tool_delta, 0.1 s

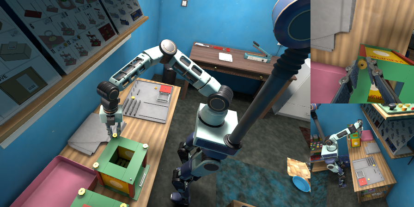R -162 690 489, -1 100 -2, 99 1 13, 22. Base. Camera 928, 5 68 73, 100 -7 0

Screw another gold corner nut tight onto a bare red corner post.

R500500500499500557487 B500500500
